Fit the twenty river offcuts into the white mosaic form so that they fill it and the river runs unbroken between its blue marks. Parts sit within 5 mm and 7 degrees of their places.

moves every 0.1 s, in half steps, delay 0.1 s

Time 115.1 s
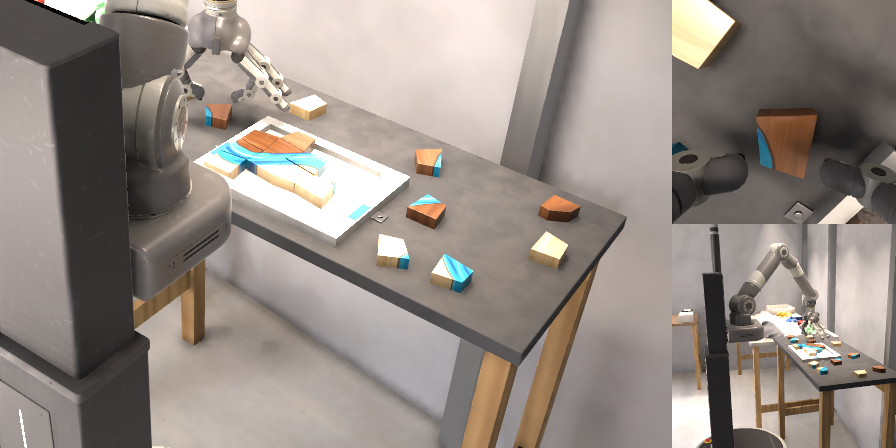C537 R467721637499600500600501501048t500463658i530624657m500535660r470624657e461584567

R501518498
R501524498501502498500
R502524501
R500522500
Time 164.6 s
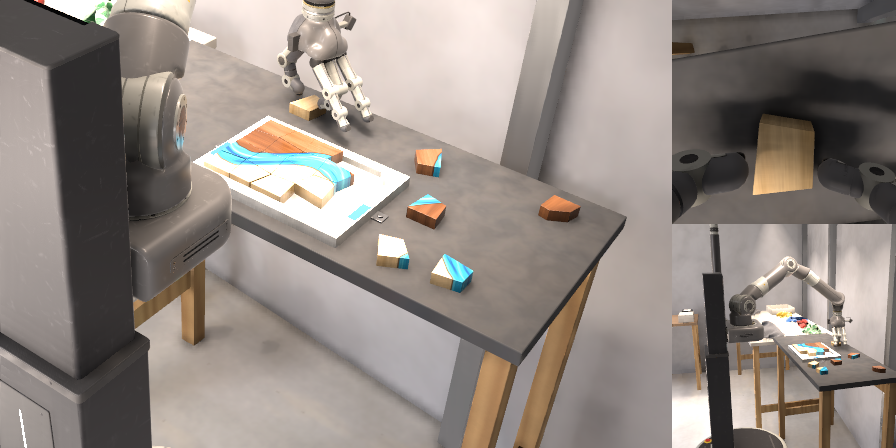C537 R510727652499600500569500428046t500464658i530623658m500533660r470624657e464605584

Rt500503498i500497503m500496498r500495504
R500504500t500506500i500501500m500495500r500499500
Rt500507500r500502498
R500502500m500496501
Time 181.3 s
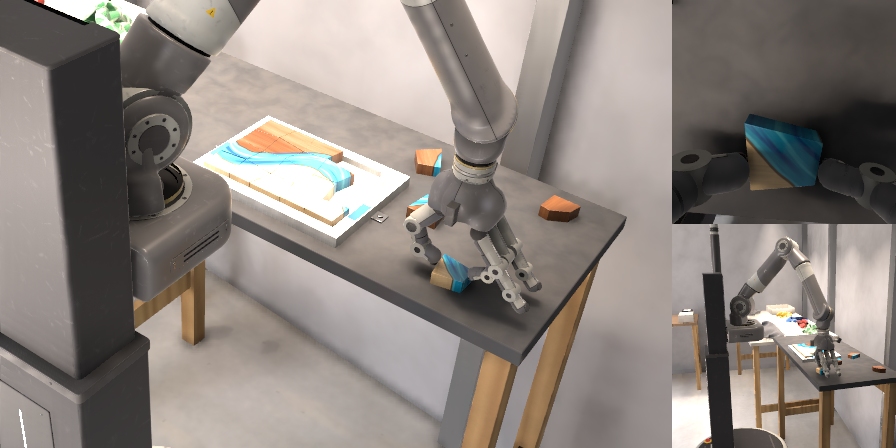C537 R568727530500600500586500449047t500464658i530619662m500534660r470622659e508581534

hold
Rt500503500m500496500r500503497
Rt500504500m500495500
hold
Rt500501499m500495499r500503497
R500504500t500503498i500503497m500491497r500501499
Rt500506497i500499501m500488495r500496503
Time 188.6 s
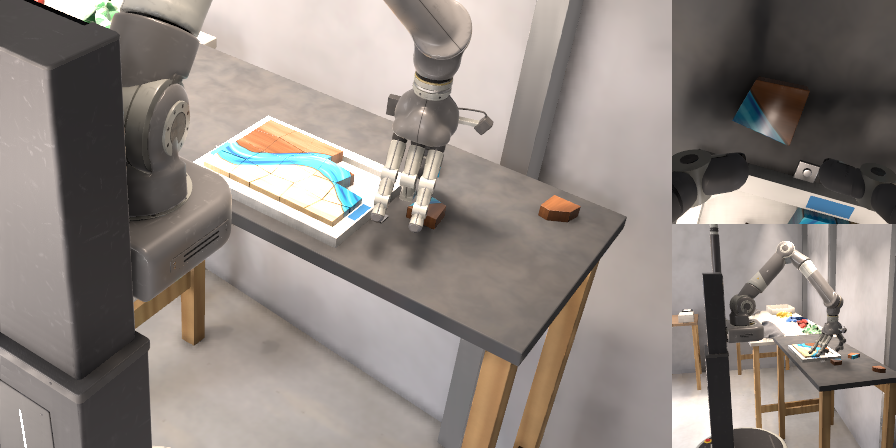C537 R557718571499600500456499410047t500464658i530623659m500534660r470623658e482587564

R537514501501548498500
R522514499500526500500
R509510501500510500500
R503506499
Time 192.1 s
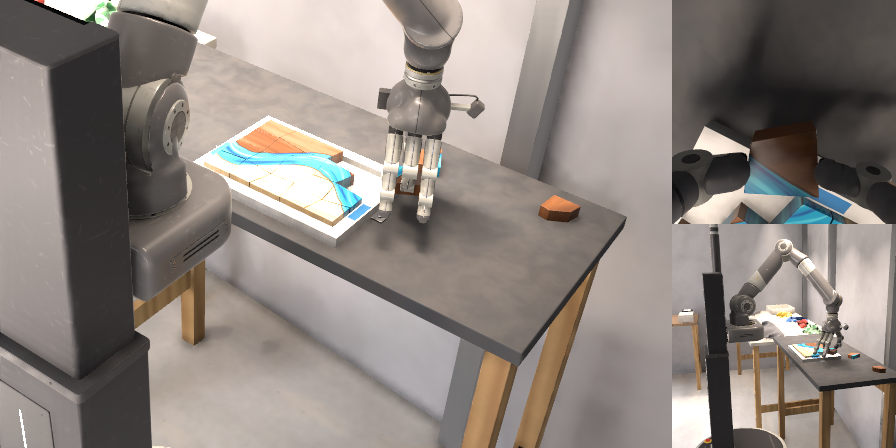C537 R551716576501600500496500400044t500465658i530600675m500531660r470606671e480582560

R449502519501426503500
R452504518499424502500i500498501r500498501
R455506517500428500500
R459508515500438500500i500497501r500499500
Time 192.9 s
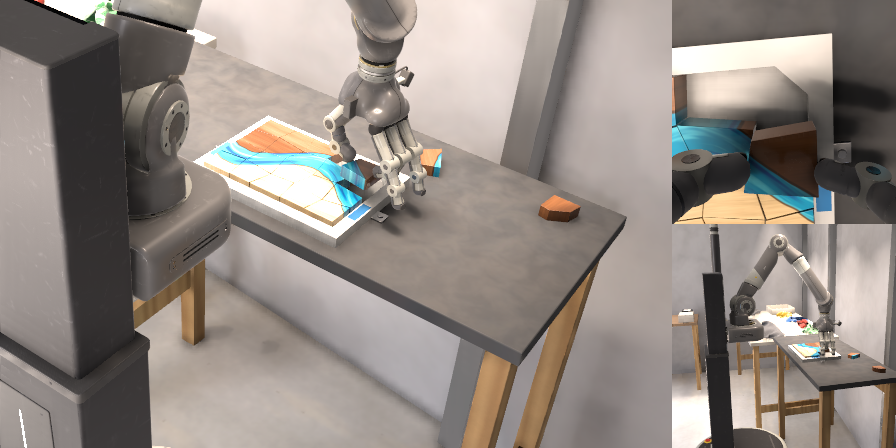C537 R534718582500600500575501434044t500465658i530595676m500531660r470599675e477575551

hold
R498502499500500500500r500497501
hold
hold
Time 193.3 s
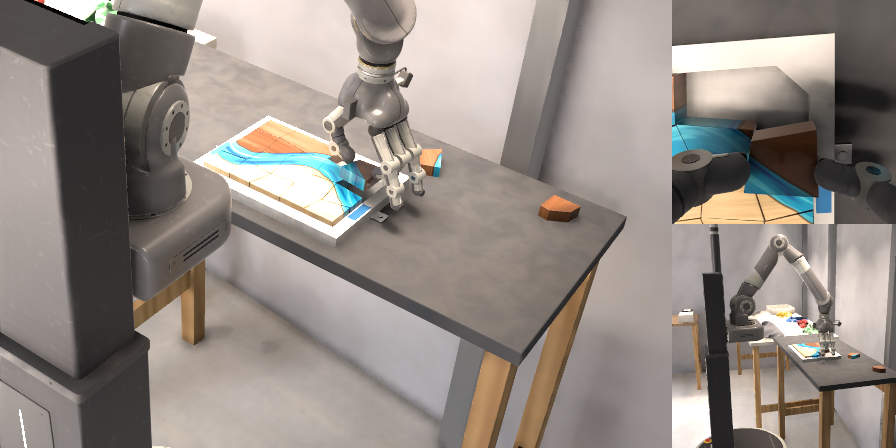C537 R534718582500600500575500434044t500465658i530594677m500531660r470596676e477575551

hold
R498506499503500495500
R499510497507500492500
R499514497
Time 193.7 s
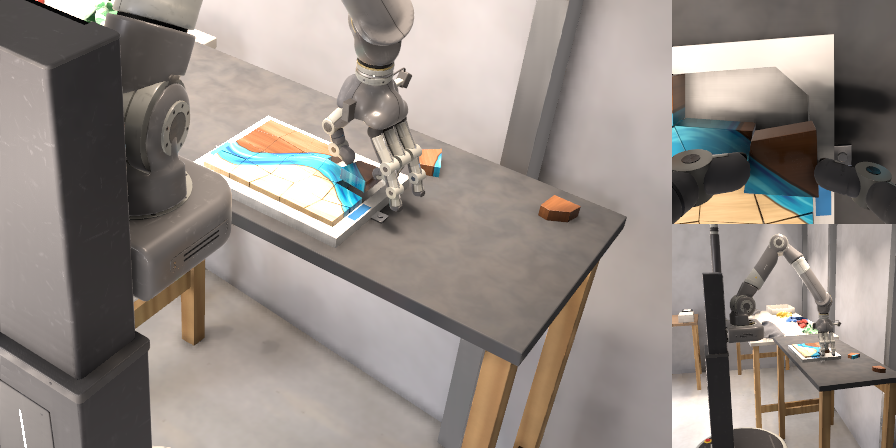C537 R534719582502600502575500434044t500465658i530594677m500531660r470595676e477574551

R501514498
R497516498
R492514498
R496514500
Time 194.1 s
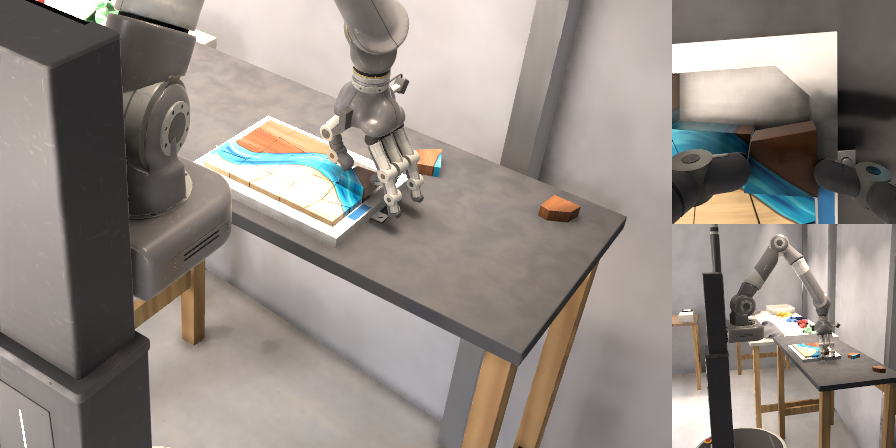C537 R533722581503600503575500434044t500465658i530594677m500531660r470595676e478575551

R500514500
R501514498
R501510498
R501508498
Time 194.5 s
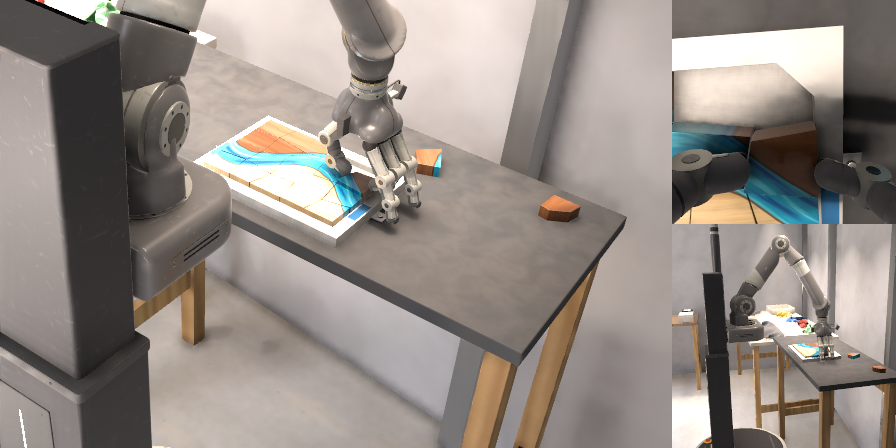C537 R533724581503600503575500434044t500465658i530594677m500531660r470595676e479576552

R500508500
hold
R500502500
hold
hold
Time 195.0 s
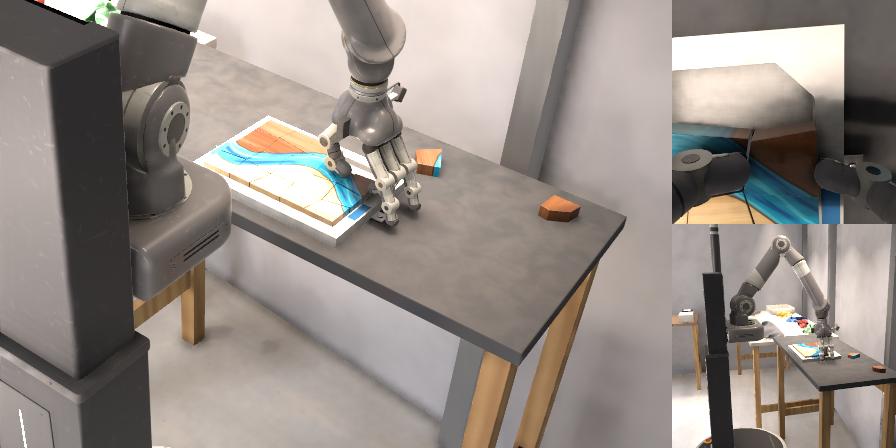C537 R533725581503600503575500434044t500465658i530594677m500531660r470595676e480576553

Rt500504499m500494498
Rt500499500m500499500
R500498500t500499502m500501500
R500494500
R500486500500496500500i500502499m500502500r500502499
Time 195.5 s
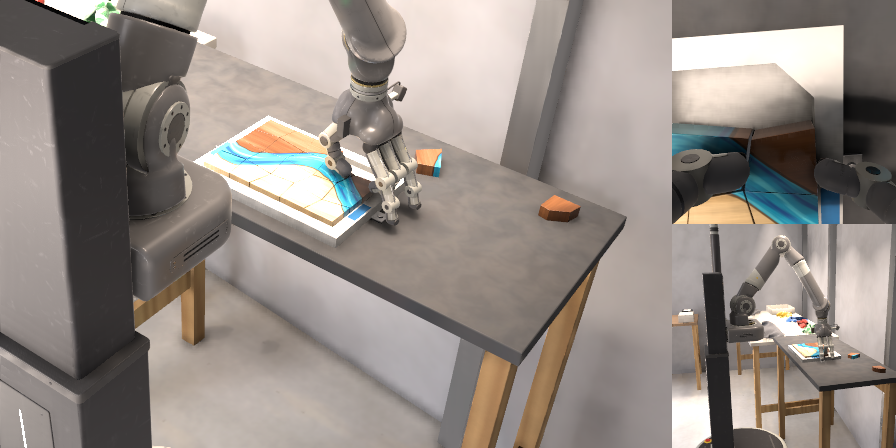C537 R533724581503600503575500434044t500464659i530594677m500531660r470595676e479576553

R503480502500490500500t500501498i500516491m500503500r500515492
R509478505500474500500i500523487r500517491
R514478511500452500500t500500498i500523485r500516490
R521484519498434499500i500515489r500515489
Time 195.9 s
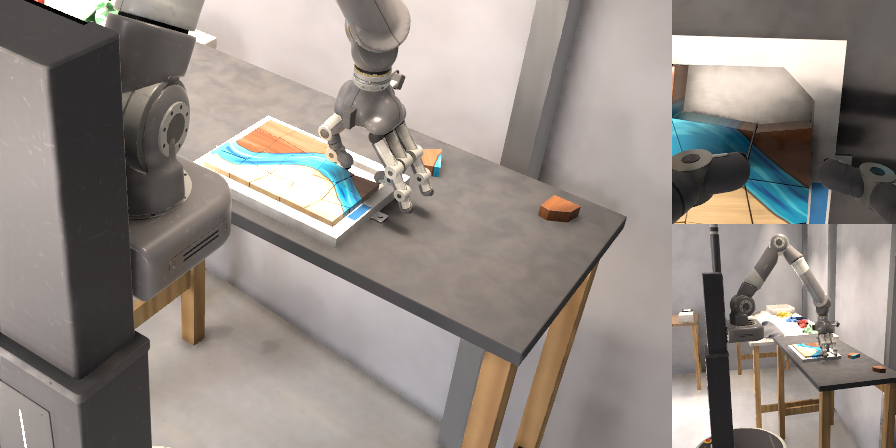C537 R535719582503600504588500452047t500465658i530616664m500534661r470610668e479574549

R526492522497418501500i500506495r500513490
R526498522499410502500i500507494r500509494
R528500523500410500500i500505496r500505496
R528502523500410500500i500504496r500502498
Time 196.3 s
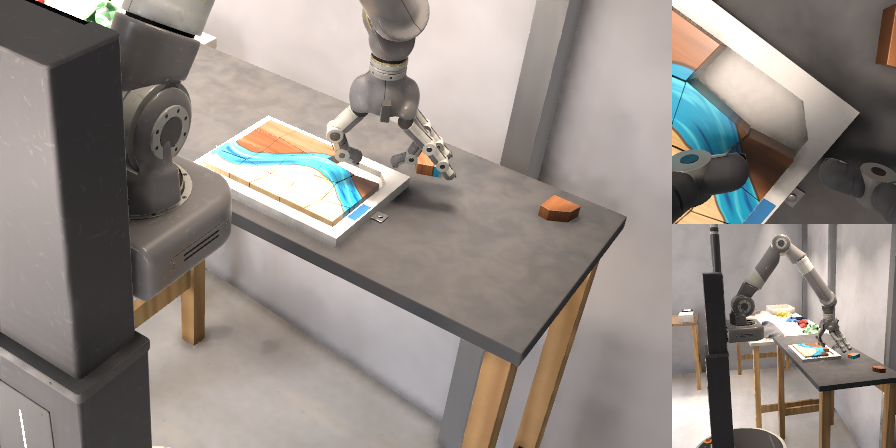C537 R540718587500600504600500507048t500464658i530622659m500535661r470623658e485575547

R527502525498410499500i500502498
R527502525498410499500
R525502524500410500500r500501499
R528502523500410500500
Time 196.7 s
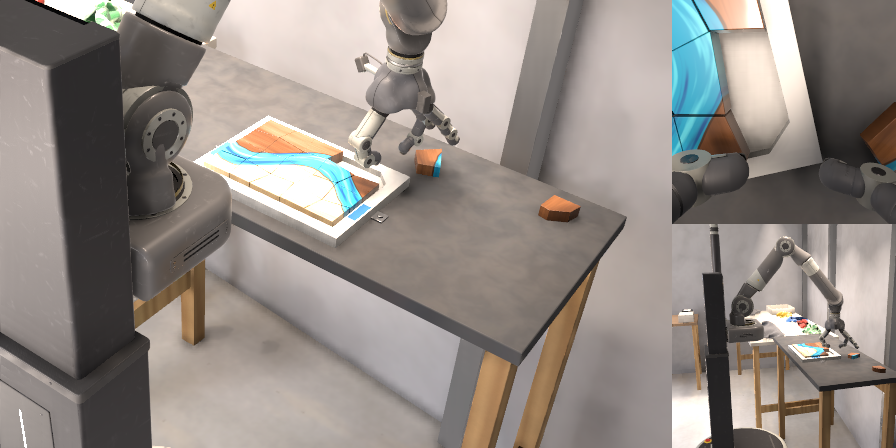C537 R546718592499600502572500570048t500464658i530624657m500535661r470624657e493578546

R529504522500410500500
R528502523500408500500
R525502524501408498500
R527502525501410498500
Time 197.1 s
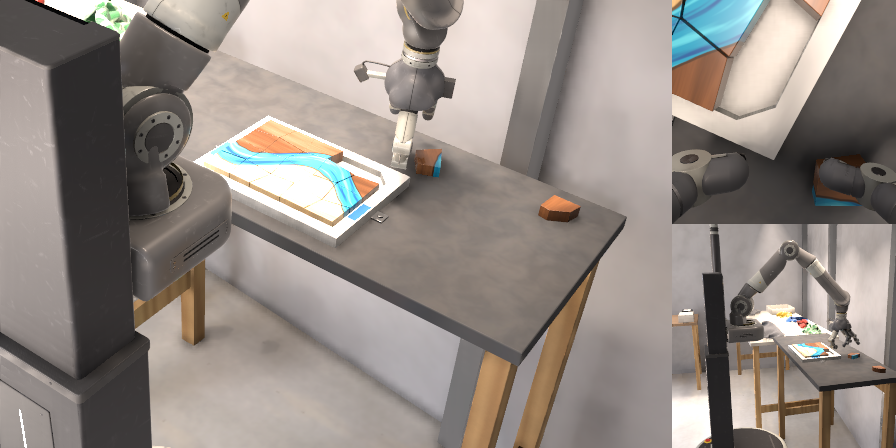C537 R552717598498600500509500600048t500464658i530625657m500535661r470624657e502582545

R525502524501410498500
R527502525501410498500
R525502524501410498500
R527504525501410498500
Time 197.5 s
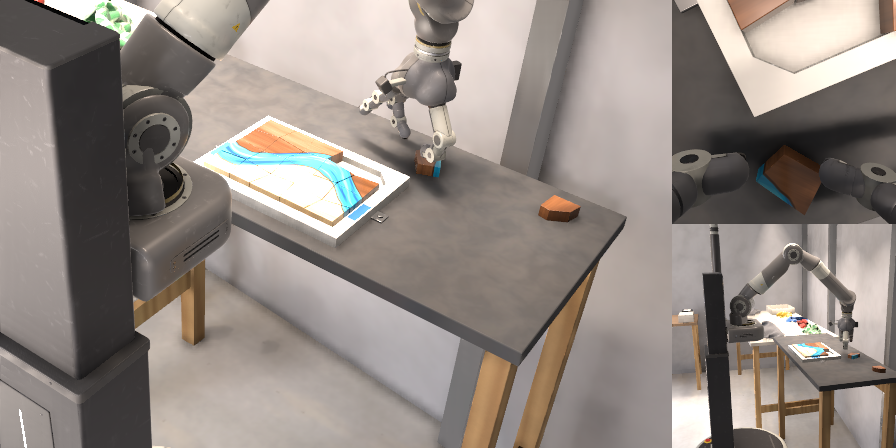C537 R558717604499600499436500577048t500464658i530625657m500535661r470624657e511588543

R528504523501410498500
R525506521501414498500
R521510519503424499500
R516512516502444501500
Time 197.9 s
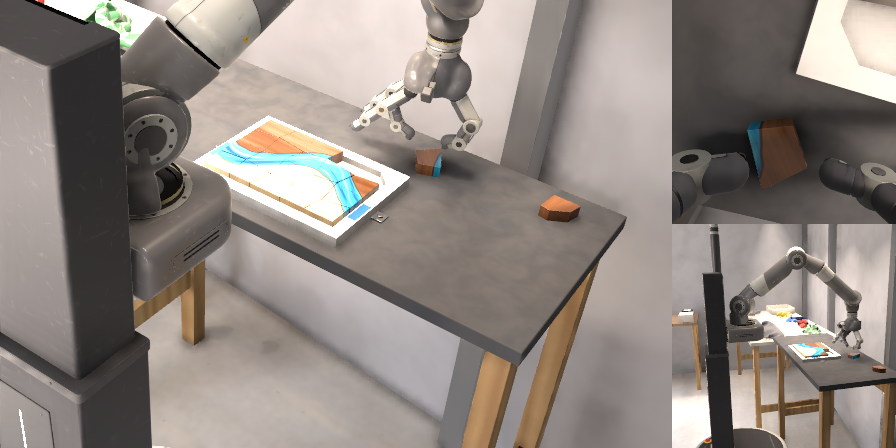C537 R563718608500600500404500528048t500464658i530625657m500535661r470625657e516593542

R511514509500468500500
R502510504500486500500
R499506502
R500504500
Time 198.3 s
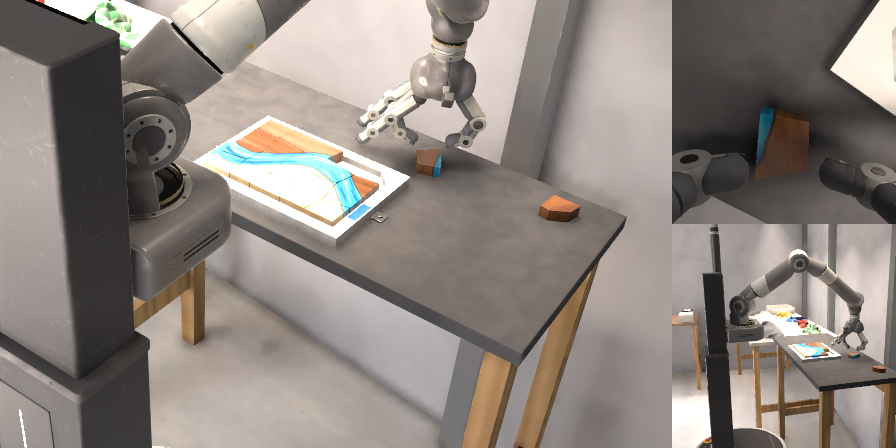C537 R565720610499600500400499506048t500464658i530625657m500535661r470625657e520597542

hold
hold
hold
R500510500501500498500
R500520500
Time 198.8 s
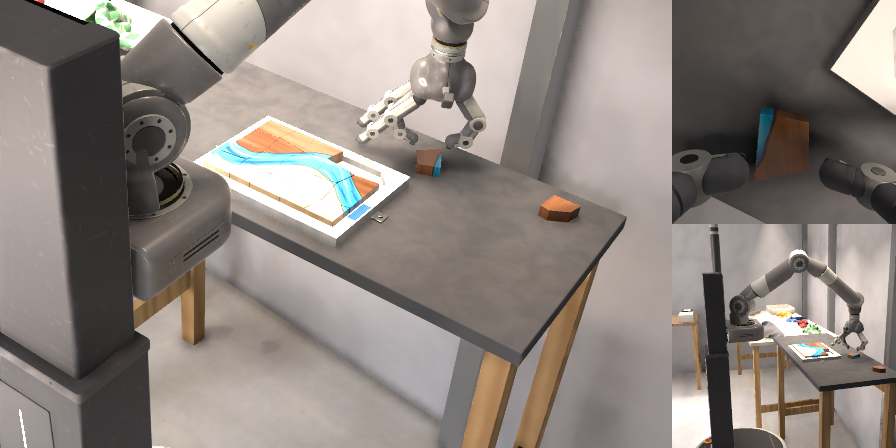C537 R565721610500600500400500507048t500464658i530625657m500535661r470625657e520597542

R500526500
R500526500
R500522500
R499518502t500503500m500496499
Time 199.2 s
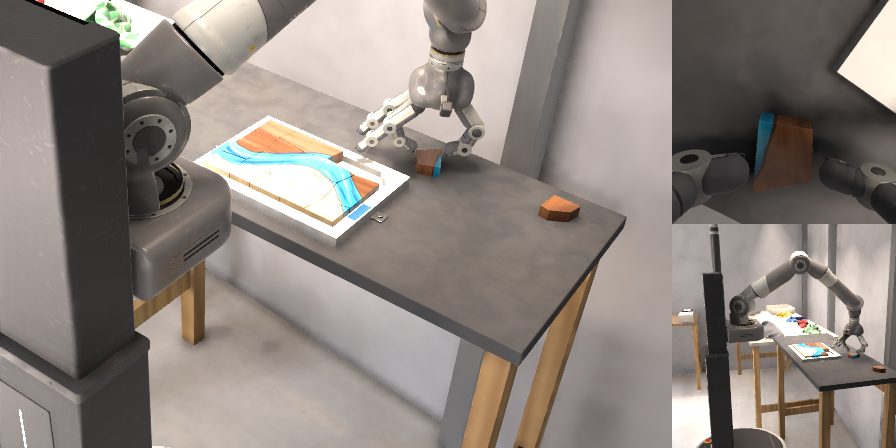C537 R565726610500600500400500506048t500464658i530625657m500535661r470625657e521599543

R499514502t500501500i500499501m500497499r500499501
R500508500t500502500i500500499r500500501
Rt500506500i500500499m500495500
Rt500507500i500501499
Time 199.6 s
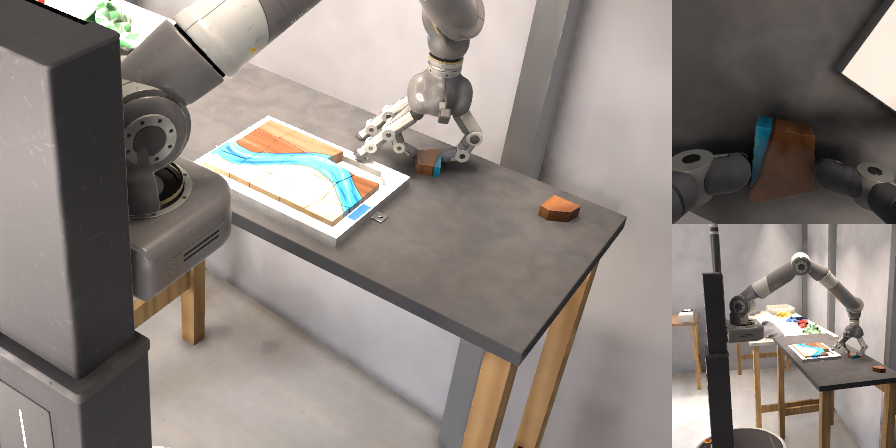C537 R565728610500600500400500506044t500465658i530624658m500532660r470624657e522600544

R500502500m500495500
Rt500500499m500499500
Rt500502499i500496504m500495498r500498502
Rt500504497i500493506m500491496r500494505
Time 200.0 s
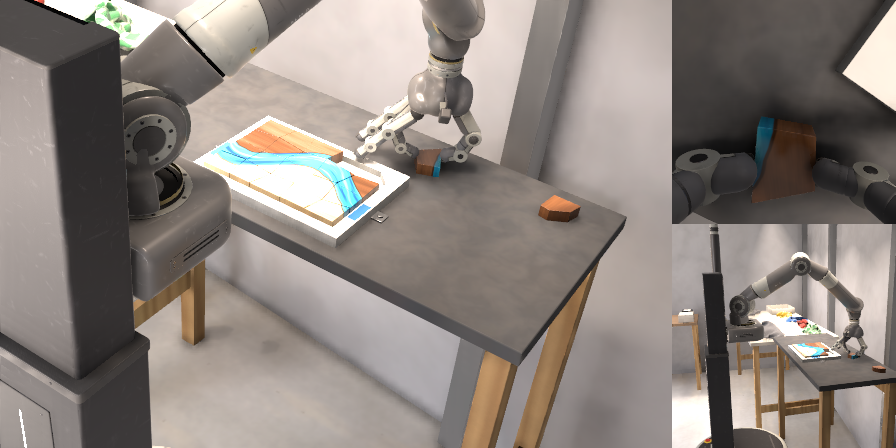C537 R565728610500600500400500506037t500469658i530625656m500530660r470624657e522600544

Rt500506498i500493506m500490496r500493506
Ri500492506m500489496r500492506
R500500500i500492506r500492506
R500494500i500492506r500492506
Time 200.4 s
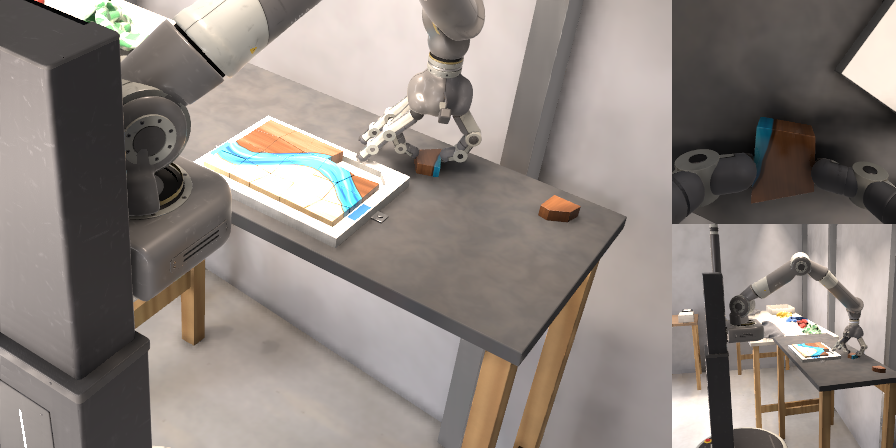C537 R565728610500600500400500506037t500469658i530618663m500529660r470615665e522600544

R500482500i500492506r500492505
R498470499501504498500t500507497i500492505r500492505
R492462498501516498500i500492505r500492505
R482462494498530499500i500492505r500492505
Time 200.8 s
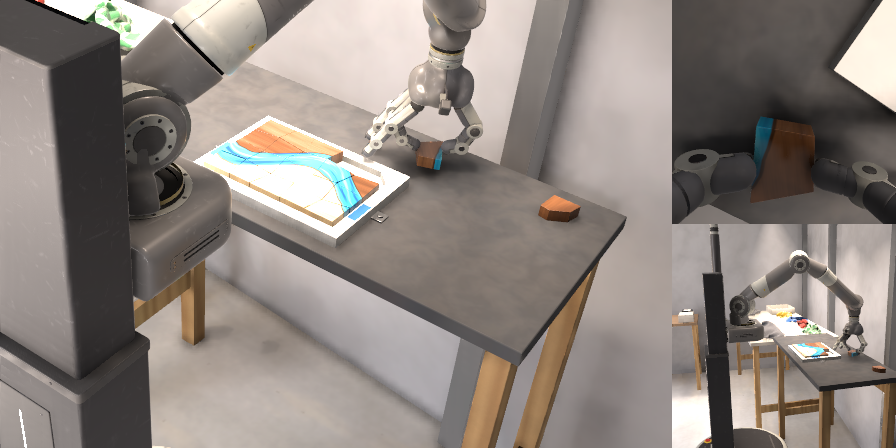C537 R564721610500600501401500512037t500469658i530608670m500529660r470606671e519596542

R471468490498548499500i500492505r500493504
R462476489500564500500i500492504r500496502
R456488488499574502500
R457498486499576502500i500496502r500498500
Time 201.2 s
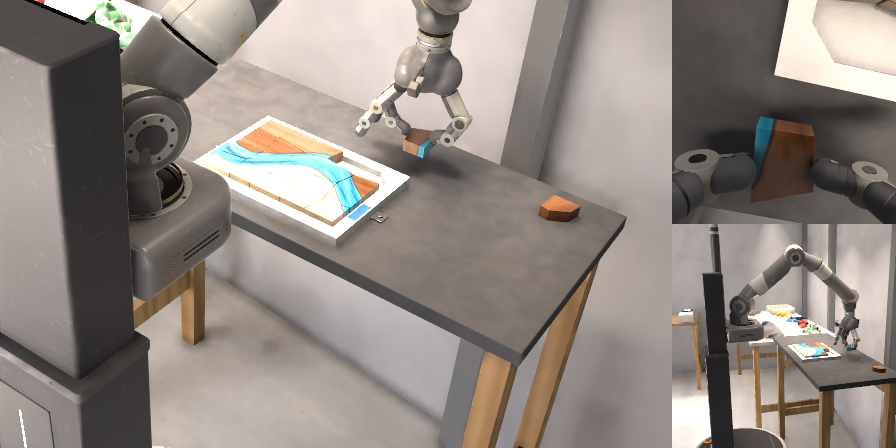C537 R558716608501600500412501548037t500469658i530599674m500529660r470599675e513590542

R455502485500576500500i500496501
R454500487500578500500i500497501m500490496r500497501
R453500489499578502500
R454502487499576502500
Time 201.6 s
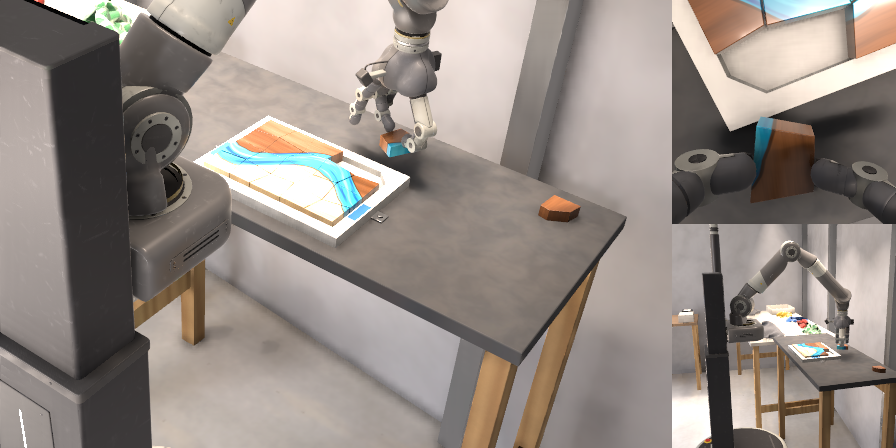C537 R548715605501600500455500589037t500469658i530595676m500529660r470597675e504584544

R456504488500576500500
R456502488500576500500
R454502487499578502500
R457504486500576500500
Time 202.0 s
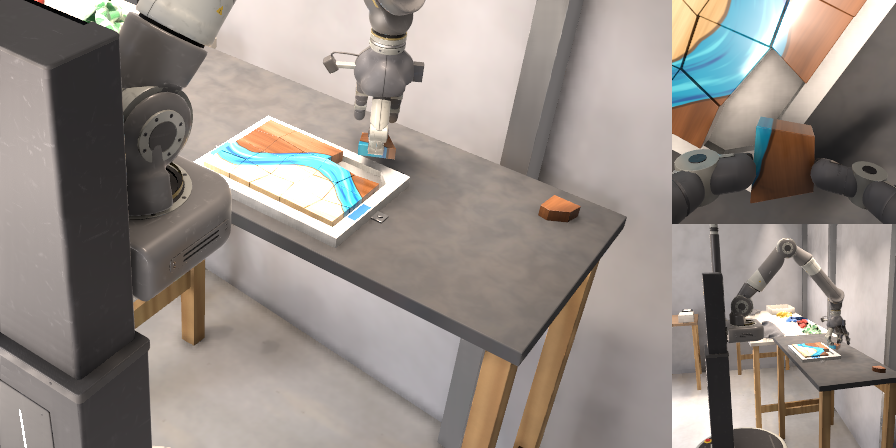C537 R538716602500600500512500599037t500469658i530595676m500529660r470596676e496579546

R460508488498568499500
R466508491500556500500
R476512493499536502500
R490510497499518502500
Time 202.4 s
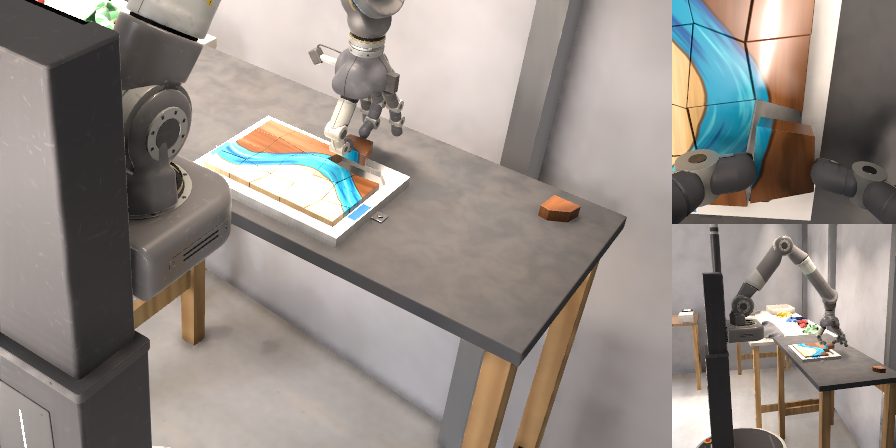C537 R530717600500600500557500582037t500469658i530595676m500529660r470596676e488576547

R497508498500508500500
hold
hold
R502502501
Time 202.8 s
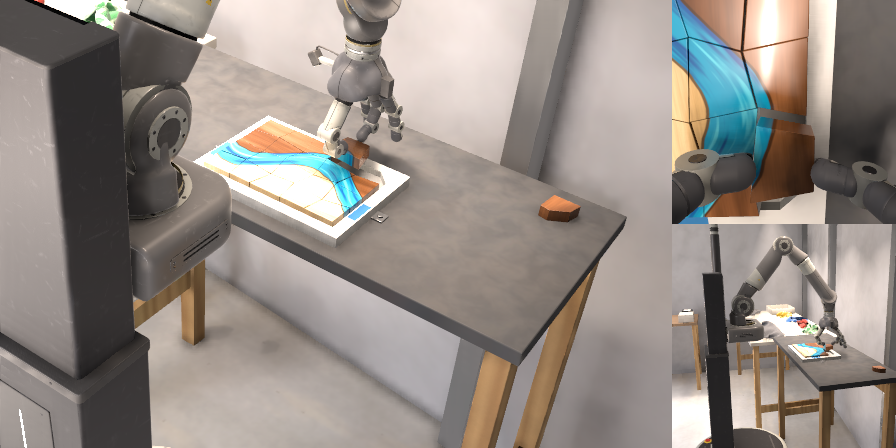C537 R529718599500600499562501579037t500469658i530595676m500529660r470596676e487577548

hold
hold
R498506499502502501500
R497510498503502502500
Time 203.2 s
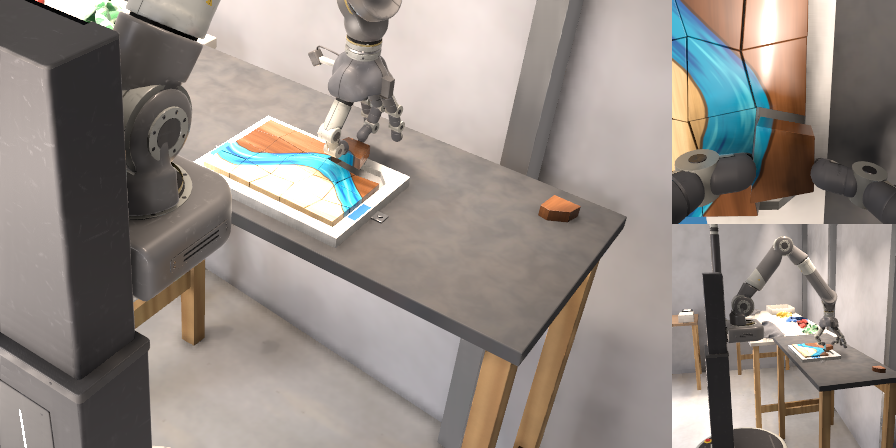C537 R529718599500600500562500579037t500469658i530595676m500529660r470596676e487577548

R499514497
R499514497
R497514498
R495514497
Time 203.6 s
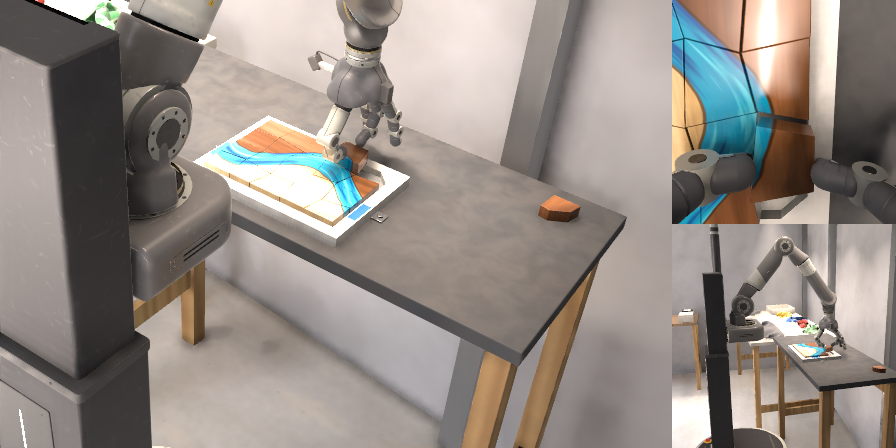C537 R528721599499600501562500578037t500469658i530595676m500529660r470596676e489578549

R497514498
R498514499
R500514500
R500512500
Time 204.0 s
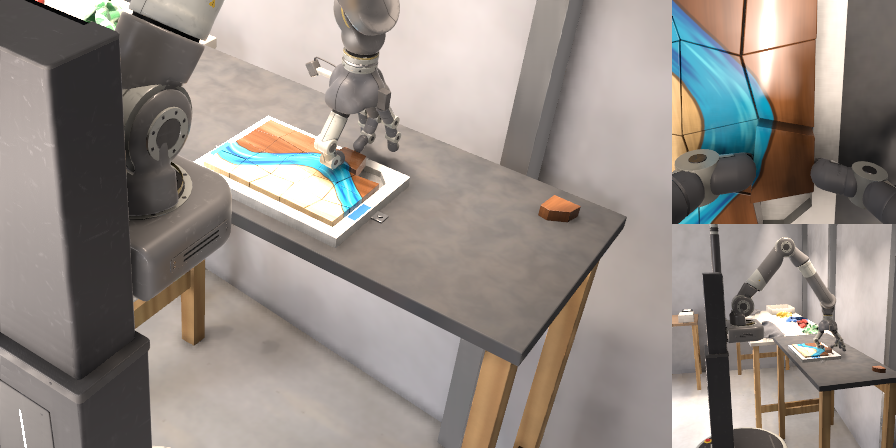C537 R528723599499600501562500578037t500469658i530595676m500529660r470596676e489578550

R500510500
hold
R500504500
hold
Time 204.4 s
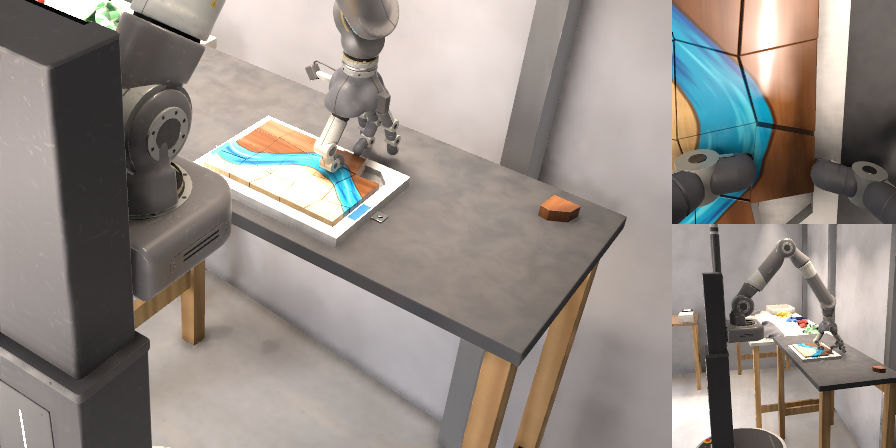C537 R528725599499600501562500578037t500469658i530595676m500529660r470596676e490579551

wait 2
Rt500504498m500495498
Rt500501500m500499500
Rt500498500m500502500
Rt500497500m500503500
hold
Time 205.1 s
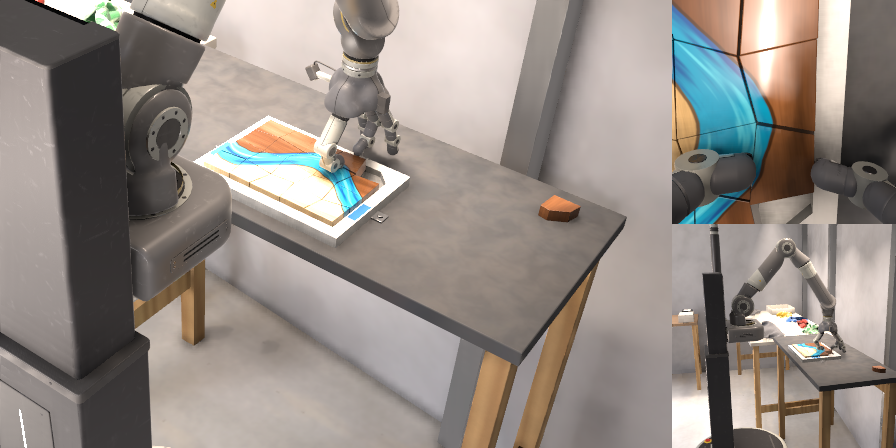C537 R528725599499600501562500578037t500469658i530595676m500529660r470596676e490579551

Ri500513493r500513493
Ri500520489r500517491
Ri500520488r500517490
R500500500i500517488r500516489
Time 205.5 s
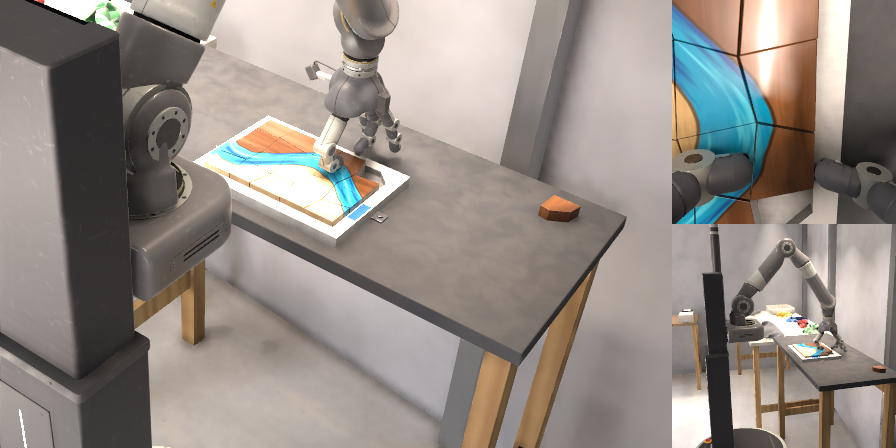C537 R528725599499600501562500578042t500466658i530605671m500532660r470606671e490579551

R500494500i500512491r500513490
R504486498500502500500t500498500m500502500
R509480493500506500500i500504497r500504496
R521478484500518500500i500501499m500502500r500502498
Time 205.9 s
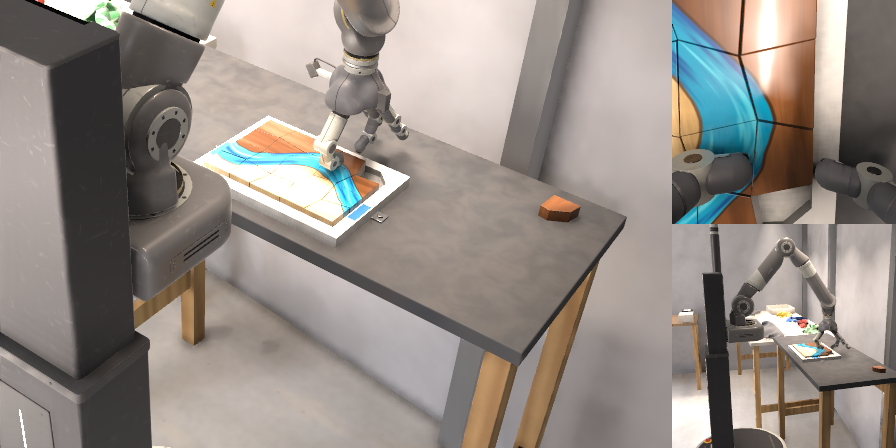C537 R528723599499600501563500578043t500466658i530623658m500532660r470622659e489578550

R541478471500534500500r500502498
R563484460500548500500r500504496
R582492456500558500500i500503498
R595498456500562500500
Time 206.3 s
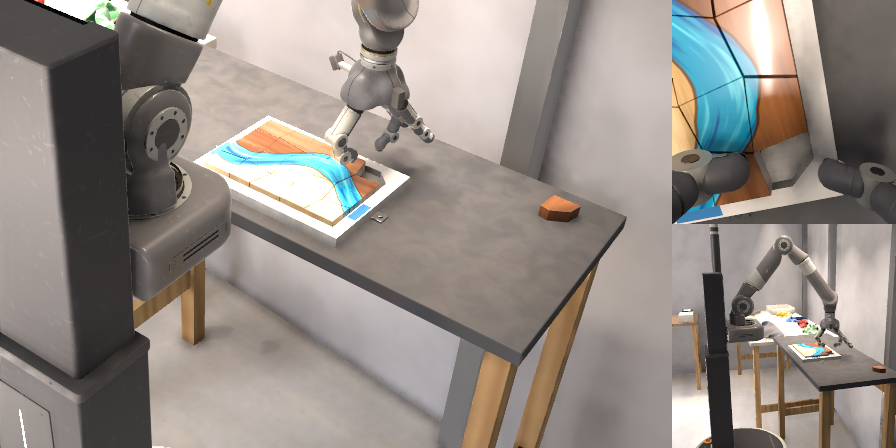C537 R537718593499600501579500561046t500464658i530622659m500534660r470622660e490576546

R605502460500564500500i500502498r500504496
R611502466498564499500
R618502470498562499500
R625502477499562497500
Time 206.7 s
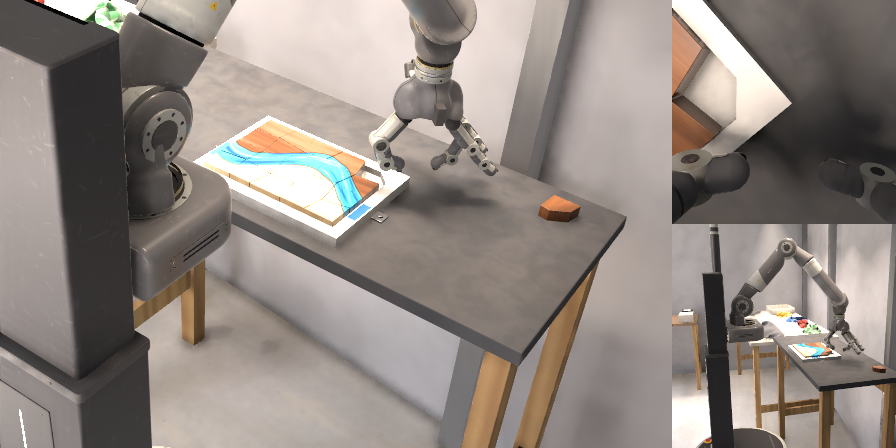C537 R563718583500600501600500510047t500464658i530625657m500534660r470622660e500584548

R632502481499564497500
R634504486500562500500
R633504491501558498500
R627506494499552497500
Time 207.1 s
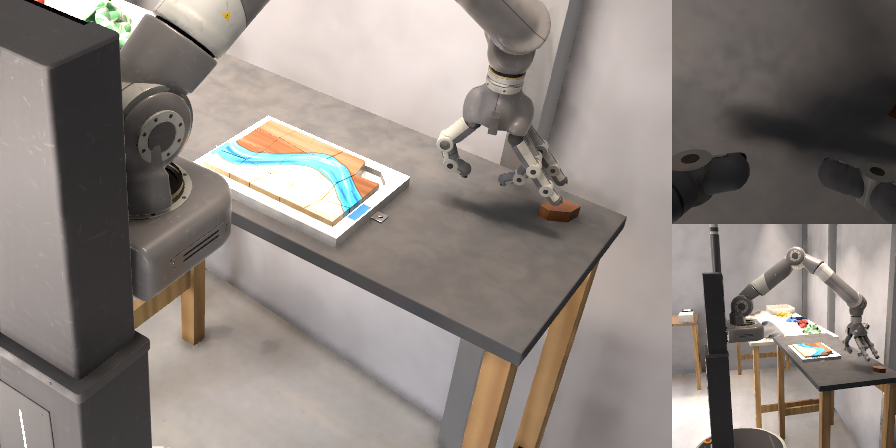C537 R592718579499600500593501462047t500464658i530625657m500534660r470622660e515600553

R611508501499544497500
R596510506501538498500
R574510504501528498500
R546512501501516498500
